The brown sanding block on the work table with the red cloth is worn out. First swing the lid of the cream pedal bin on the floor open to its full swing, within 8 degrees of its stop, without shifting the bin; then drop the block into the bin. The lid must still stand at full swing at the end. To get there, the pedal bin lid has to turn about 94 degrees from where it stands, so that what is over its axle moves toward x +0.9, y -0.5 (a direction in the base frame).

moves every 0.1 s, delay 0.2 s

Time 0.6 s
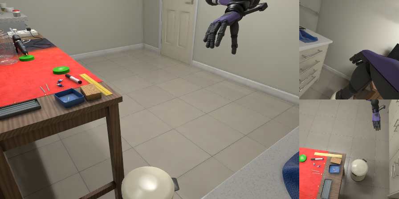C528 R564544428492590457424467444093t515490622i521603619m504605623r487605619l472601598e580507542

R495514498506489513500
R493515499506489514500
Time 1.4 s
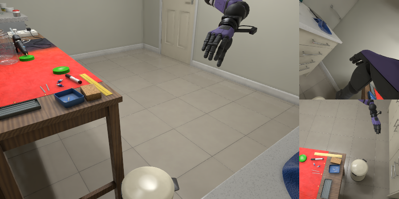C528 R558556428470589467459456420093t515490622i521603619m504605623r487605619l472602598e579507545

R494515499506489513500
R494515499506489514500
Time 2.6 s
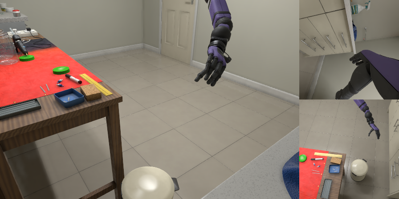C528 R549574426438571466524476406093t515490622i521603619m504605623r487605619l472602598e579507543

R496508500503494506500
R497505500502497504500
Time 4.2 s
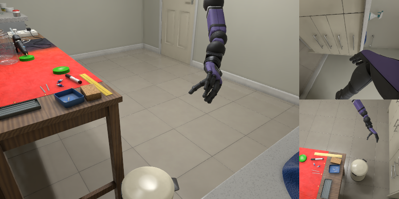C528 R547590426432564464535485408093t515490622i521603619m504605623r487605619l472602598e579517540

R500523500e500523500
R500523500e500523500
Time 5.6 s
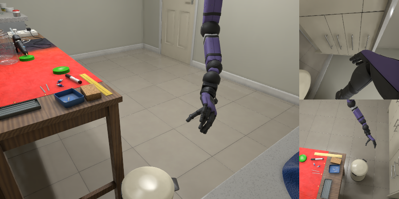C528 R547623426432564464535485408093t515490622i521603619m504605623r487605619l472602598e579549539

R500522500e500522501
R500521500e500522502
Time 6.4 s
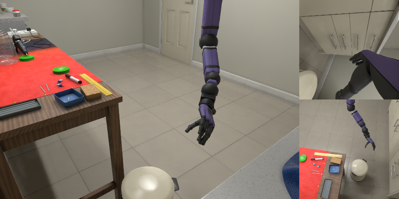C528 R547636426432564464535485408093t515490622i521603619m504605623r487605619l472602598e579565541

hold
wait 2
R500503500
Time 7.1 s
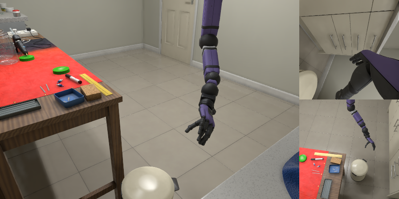C528 R547637426432564464535485408093t515490622i521603619m504605623r487605619l472602598e579565540

R500522500e500522500
R500527499e500524498
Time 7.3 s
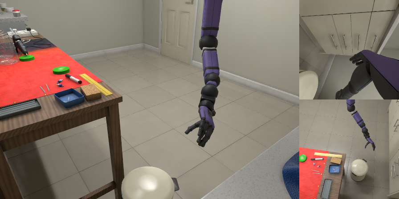C528 R547639426432564464535485408093t515490622i521603619m504605623r487605619l472602598e579568540

R500529500e500523497
R500527500e500522498
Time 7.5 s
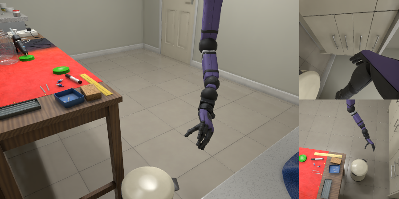C528 R547643426432564464535485408093t515490622i521603619m504605623r487605619l472602598e579572540

R500523500e500522500
R500522500e500523500
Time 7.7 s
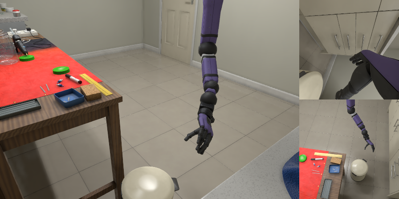C528 R547649426432564464535485408093t515490622i521603619m504605623r487605619l472602598e579577540

R500523500e500523500
R500522500e500523501
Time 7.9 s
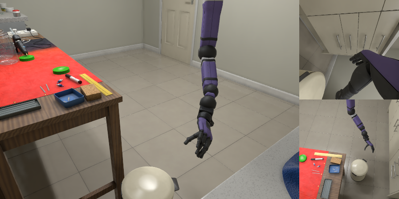C528 R547654426432564464535485408093t515490622i521603619m504605623r487605619l472602598e579581539

R500522500e500523501
R500523500e500523500
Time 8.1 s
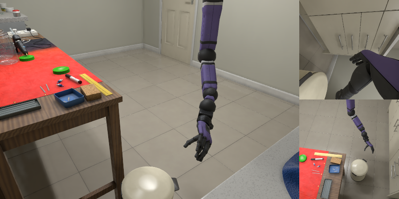C528 R547659426432564464535485408093t515490622i521603619m504605623r487605619l472602598e579586539

R500523500e500523500
R500523500e500523500
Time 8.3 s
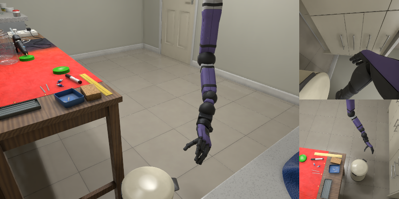C528 R547663426432564464535485408093t515490622i521603619m504605623r487605619l472602598e579590540

R500523500e500523500
R500523500e500523500
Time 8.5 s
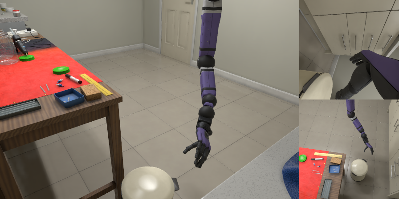C528 R547668426432564464535485408093t515490622i521603619m504605623r487605619l472602598e579595539

R500522500e500523500
R500522500e500523501
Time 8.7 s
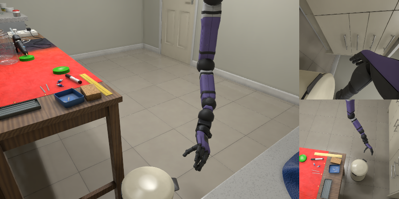C528 R547673426432564464535485408093t515490622i521603619m504605623r487605619l472602598e579600540

R500523500e500523501
R500524500e500523500
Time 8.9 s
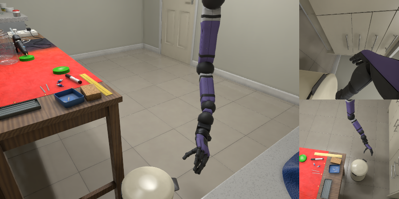C528 R547677426432564464535485408093t515490622i521603619m504605623r487605619l472602598e579604540

R500523500e500523500
R500522500e500523500
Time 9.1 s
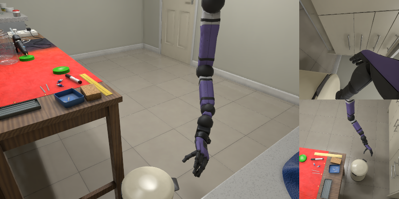C528 R547682426432564464535485408093t515490622i521603619m504605623r487605619l472602598e579609540

R500521500e500523501
R500518500e500523503
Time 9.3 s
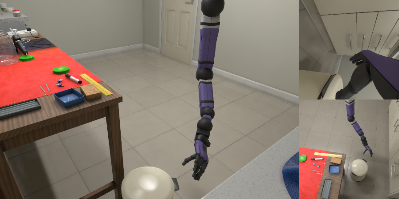C528 R547686426432564464535485408093t515490622i521603619m504605623r487605619l472602598e579614540

R500513500e500519503
R500508500e500511502
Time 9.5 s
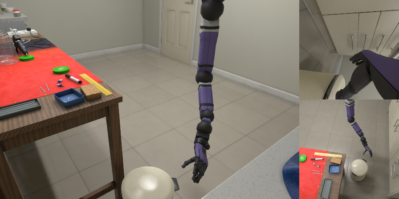C528 R547691426432564464535485408093t515490622i521603619m504605623r487605619l472602598e579618540

hold
hold
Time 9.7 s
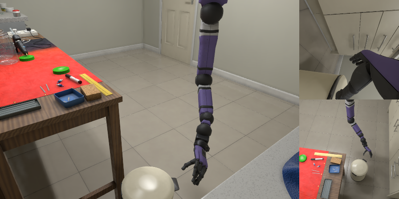C528 R547694426432564464535485408093t515490622i521603619m504605623r487605619l472602598e579622540

hold
hold
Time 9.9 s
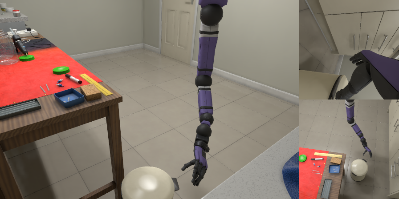C528 R547694426432564464536485408093t515490622i521603619m504605623r487605619l472602598e579623541

hold
R499508492
R498517484500499500500
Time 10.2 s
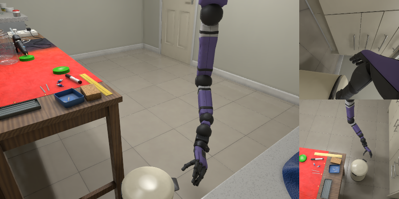C528 R547694426432564464536485408093t515490622i521603619m504605623r487605619l472602598e579623541

R496522477
R494523476
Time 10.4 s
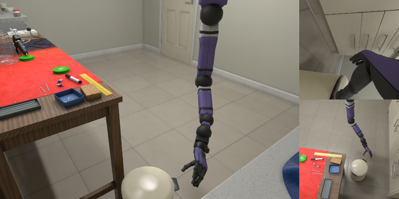C528 R547697425432564464536485408093t515490622i521603619m504605623r487605619l472602598e579623539

R491521480
R488517484
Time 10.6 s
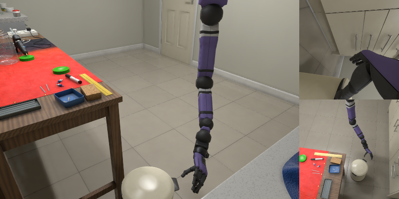C528 R546701420433564463536485408093t515490622i521603619m504605623r487605619l472602598e578622532

R486511489
R486507493
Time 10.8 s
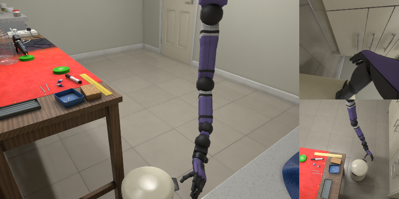C528 R544705416433564463536485408093t515490622i521603619m504605623r487605619l472602598e577621523

R488500496
R491492497
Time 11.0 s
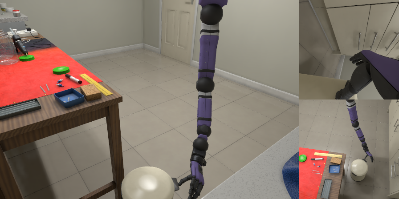C528 R542707413433564463536485408093t515490622i521603619m504605623r487605619l472602598e576619516

R494480499
R495470500500501499500
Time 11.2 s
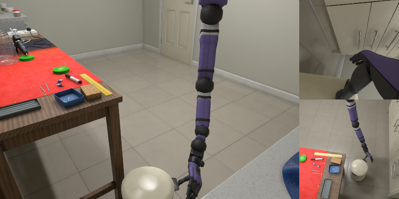C528 R539707412433564463536485408093t515490622i521603619m504605623r487605619l472602598e574618514

R492459500499502499500
R488453498498502499500t497499500
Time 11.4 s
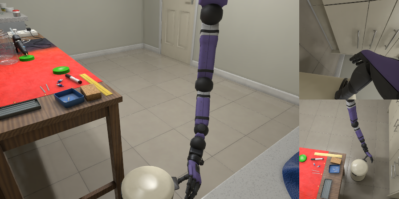C528 R539702412433564463536485408093t517490622i521603619m504605623r487605619l472602598e574619517

R484450498497502499500
R480450498497503499500t496499500
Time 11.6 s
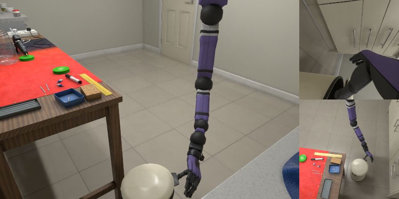C528 R537694412433565464534484408093t518491622i521603619m504605623r487605619l472602598e575621524

R477452497498503499500t495500499
R475453496498503499500
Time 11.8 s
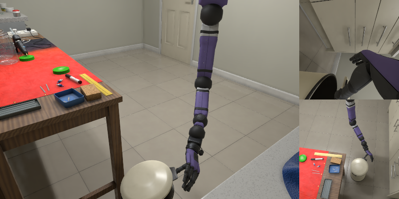C528 R534684412433565464533482407093t517490622i521603619m504605623r487605619l472602598e576622528

R472455496497503499500
R468457496497503499500
